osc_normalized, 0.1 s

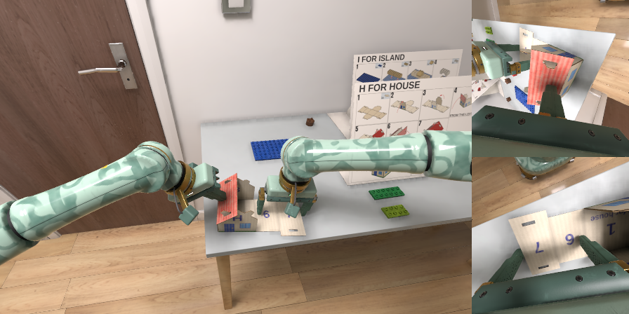R 480 -184 17, 2 6 -100, 15 99 6, 110. L 501 -23 89, 17 -60 -78, 12 80 -58, 0. Base. Head -9 44. Camera 179 -12 538, 71 -11 -70, -15 -99 0

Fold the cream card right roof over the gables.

[0.001, 0.001, 0.060, 0.085, -0.012, -0.001, -1.00, 0.000, 0.000, 0.000, 0.000, 0.000, 0.000, 1.00, 0.000, 0.000, 0.000, 0.000, 0.000]
